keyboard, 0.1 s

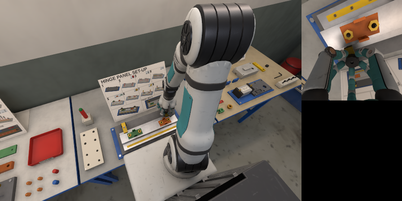R 98 739 433, 0 100 0, -64 0 77, 39, tips 0 -28 146, 26 -9 146, 16 22 146, -16 22 146, -26 -8 147. Base. Head -23 55. Camera 818, 0 82 57, 100 0 0

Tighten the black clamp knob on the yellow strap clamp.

> f1 w1 q11
